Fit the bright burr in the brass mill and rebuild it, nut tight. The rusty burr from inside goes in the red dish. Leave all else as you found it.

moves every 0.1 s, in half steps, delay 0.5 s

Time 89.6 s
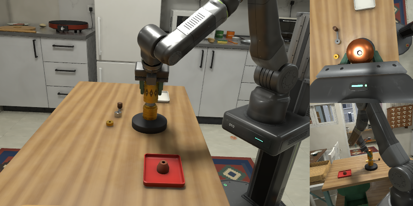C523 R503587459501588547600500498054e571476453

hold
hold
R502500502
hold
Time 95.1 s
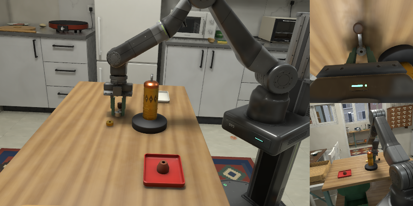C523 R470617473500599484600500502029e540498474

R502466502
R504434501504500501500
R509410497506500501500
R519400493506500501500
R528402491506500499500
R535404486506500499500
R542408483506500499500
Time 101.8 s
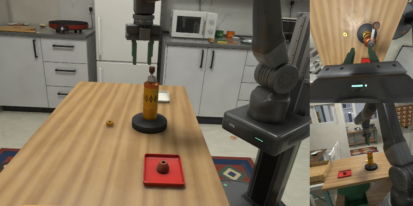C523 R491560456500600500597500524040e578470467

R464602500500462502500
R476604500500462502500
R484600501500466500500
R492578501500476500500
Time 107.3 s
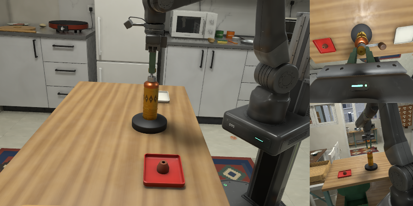C523 R502565457500600500504500600025e586467468

R500510502
R500502502
hold
hold
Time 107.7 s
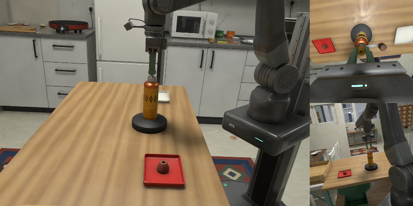C523 R502567458500600500504500600025e585467468

hold
hold
hold
R500502502500546500500
R500504502500592500500
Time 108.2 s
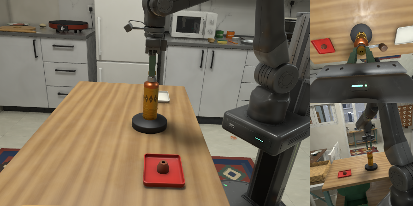C523 R502568458500600500504500600025e585467468

R500504502500612502500
R500504502500614502500
R500504502500616500500
R500504502500616500500
R500504502500614500500
R500504502500614500500
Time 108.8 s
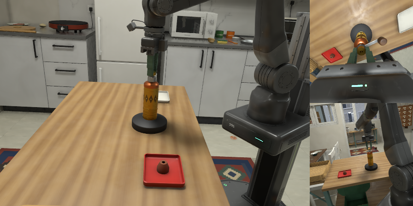C523 R502568458500600500544500590025e585467468

R498504502500616500500
R498504502500616500500
R498504502500614500500
R498504502500614500500
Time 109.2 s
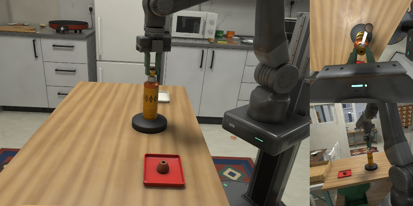C523 R502568458500600500598500517025e585467468

R498504502500616500500
R498504502500616500500
R498504502500614500500
R498504502500614500500
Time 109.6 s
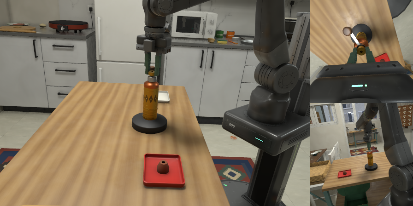C523 R502568458500600500585500447025e585467468

R498504502500614500500
R498504502500616500500
R497504504500616500500
R497504504500614500500
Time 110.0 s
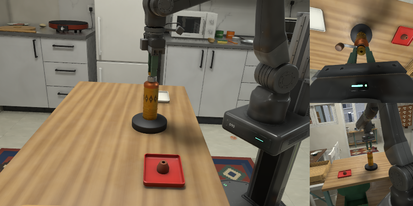C523 R503568458500600500518500402025e585467468

R497504504500614500500
R497504504500616500500
R497504504500616500500
R499504504500614500500
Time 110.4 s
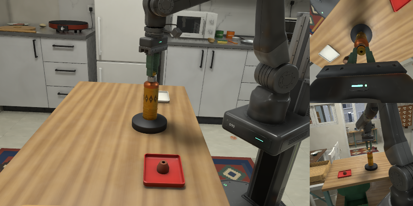C523 R503568458500600500431500428025e585467468

R499504504500614500500
R499504504500608500512
R499504504500578500500
hold
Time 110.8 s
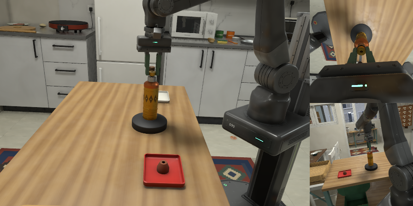C523 R502568457500600500400500492025e585467468

R499504504500470500500
R499502504500416500500
R502500502500392500500
R502500502500388500500
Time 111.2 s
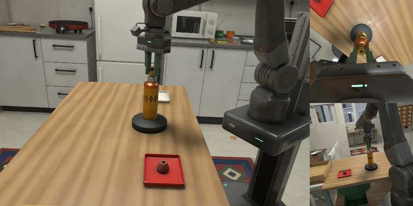C523 R502568458500600500427500568025e585467468

R502502502500386500500
R499502504498386500500
R499500504498386500500
R499500504500386500500
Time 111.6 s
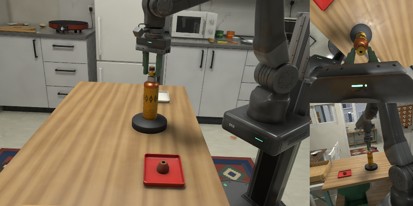C523 R502568458500600500407500538037e585467468

R502502502502386500500
R502502502500386500500
R502502502500388500500
R499502504500388500500
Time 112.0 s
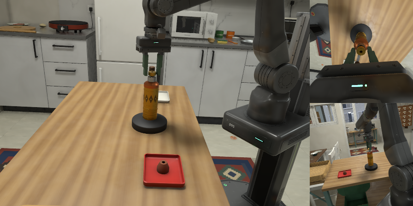C523 R502568458500600500410500457037e585467468

R501502504500386500500
R499502504500386500500
R501502504500386500500
R500502502500386500500
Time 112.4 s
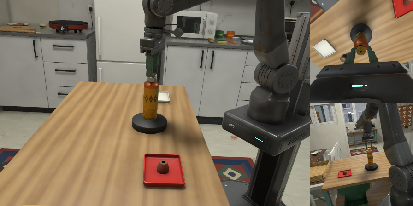C523 R502568457500600500472500404037e585467468

R502502502500386500500
R501500504500386500500
R501500504500388500500
R499502504500388500500
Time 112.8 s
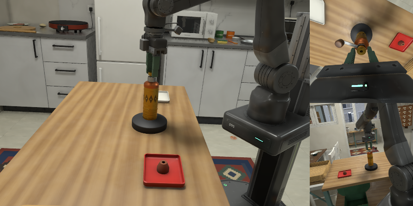C523 R502568458500600500552500414037e585467468

R500502502500386500500
R500502502500386500500
R501502504500386500500
R501502504500386500500
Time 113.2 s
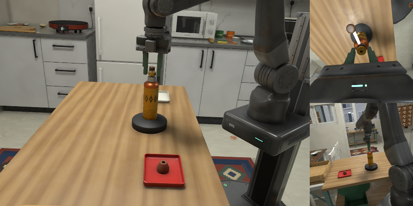C523 R502568458500600500600500491037e585467468

R501502504500388500500
R500502502500394500463
R500502502500424500500
R502502502498460500500
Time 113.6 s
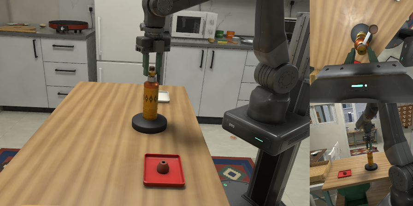C523 R502568457500600500580500560037e585467468

R501500504498486500500
hold
hold
hold
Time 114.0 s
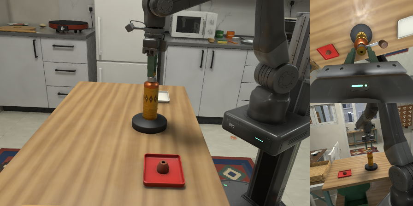C523 R502568457500600501514499599037e585467468

hold
R500500502500546502500
R500500502500592502500
R500500502500612500500
R500500502500614500500
R500500502500614500500
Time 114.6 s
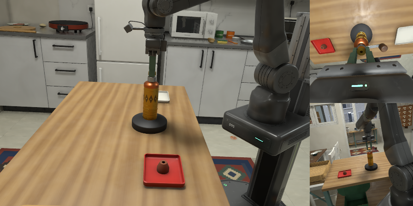C523 R502568458501600500503500600025e585467468

R500500502500614500500
R500500502500614500500
R500500502500614500500
R500500502500616500500
